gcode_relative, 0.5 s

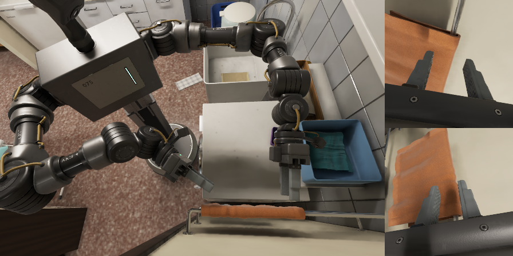R 629 133 548, 88 45 -15, 23 -13 96, 28. L 742 301 543, 80 -54 -26, 22 -13 97, 46. Base. Camera 679 126 1042, -40 9 -91, 47 87 -12

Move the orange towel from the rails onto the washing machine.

T1 G91 G1 X8.7 Y-0.3 Z-2.2 A0.0 B0.0 C0.0 S39.9
T2 G91 G1 X0.6 Y-1.7 Z-0.3
